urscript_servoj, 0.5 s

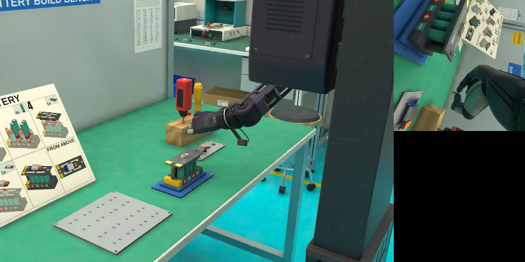R joints 27 61 -84 102 -51 -45 53, 448 -274 110, 70 -49 -53, 59 81 3, 0, tips 14 29 91, 16 46 92, 6 37 55, -8 35 49, -18 35 44. Torso joints 834. Base. Camera -261 820 605, 51 -79 -35, -83 -55 3
servoj([0.4777, 1.0677, -1.4727, 1.7844, -0.8874, -0.7905, 0.9329])
rq_move(255)
set_thumb([0.014, 0.029, 0.091])
set_index([0.016, 0.046, 0.092])
set_middle([0.006, 0.037, 0.055])
set_ring([-0.008, 0.035, 0.049])
set_little([-0.018, 0.035, 0.044])
set_torso([0.834])
set_base([0.000, 0.000, 0.0000])

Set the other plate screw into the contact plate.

servoj([0.4575, 0.8913, -1.5465, 1.8804, -0.9361, -0.9143, 0.7046])
rq_move(254)
set_thumb([0.015, 0.034, 0.088])
set_index([0.017, 0.041, 0.089])
set_middle([0.006, 0.037, 0.056])
set_ring([-0.008, 0.035, 0.050])
set_base([0.000, 0.000, -0.0004])
